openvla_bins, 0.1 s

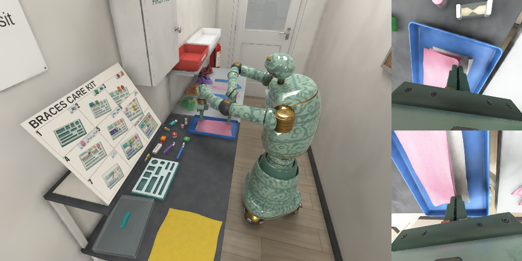R 233 -58 1471, -5 91 40, 23 -38 89, 2. L 41 -82 1509, -2 91 42, 22 -40 89, 2. Base. Camera 887, 0 -80 -60

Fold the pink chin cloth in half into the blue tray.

129 128 132 128 128 128 0 129 129 133 126 128 128 6 128 128 128
